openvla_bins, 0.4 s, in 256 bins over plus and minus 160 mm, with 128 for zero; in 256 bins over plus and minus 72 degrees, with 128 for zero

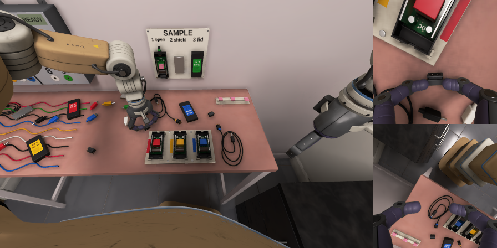R 272 55 353, 0 59 81, -86 42 -30, 42, tips 0 -30 131, 0 29 131. L -169 11 630, 0 59 81, -85 43 -31, 20, tips 0 19 130, 0 -17 130. Base. Head 9 54. Camera 525, 0 -59 -81

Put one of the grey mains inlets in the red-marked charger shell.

128 128 128 128 128 128 86 128 128 128 128 128 128 129 121 112 128 129 129 10 128 128 128 128 128 128 128 128 128 128 128
